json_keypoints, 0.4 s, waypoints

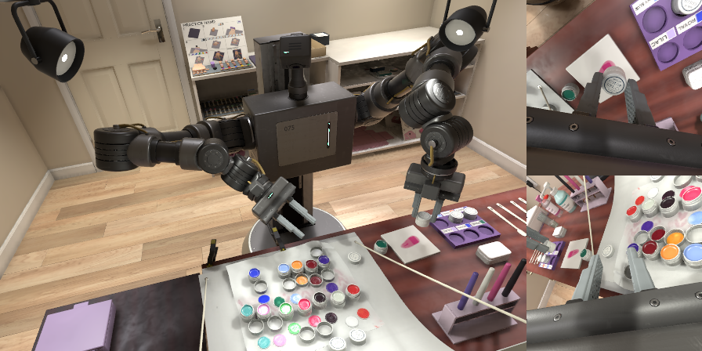R 514 -158 92, 70 56 -44, 40 -82 -41, 33. L 564 128 83, 0 -1 -100, 74 68 0, 30. Base. Camera 1028 -355 623, -81 17 -57, 26 96 -8
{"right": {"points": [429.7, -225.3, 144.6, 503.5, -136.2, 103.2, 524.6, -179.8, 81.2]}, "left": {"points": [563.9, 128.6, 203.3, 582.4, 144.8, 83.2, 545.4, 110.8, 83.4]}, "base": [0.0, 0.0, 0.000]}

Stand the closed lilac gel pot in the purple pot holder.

{"right": {"points": [459.2, -243.0, 179.6, 532.8, -187.1, 98.6, 525.3, -234.9, 76.3]}, "left": {"points": [589.9, 189.7, 198.8, 588.7, 200.3, 78.8, 589.7, 179.2, 78.8]}}
